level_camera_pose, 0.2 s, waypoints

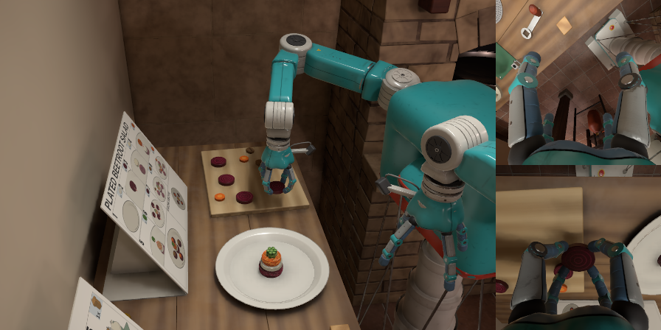R 81 751 1065, 1 100 0, -62 1 -79, 44, tips 0 -29 123, 28 0 123, 0 29 123, -29 0 123. L 298 557 595, 0 100 0, -24 0 97, 126, tips 0 73 123, 73 0 123, 0 -73 123, -73 0 123. Base. Camera 835, 0 54 84, 100 0 0
R520688516501600500438501421044t500500500i500500500m500500500r500500500 L575639399500600500476500597126t500500500i500500500m500500500r500500500 B500500500

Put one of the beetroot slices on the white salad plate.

R512685494501600500438501422029t500502500i495500499m500495499r505500499
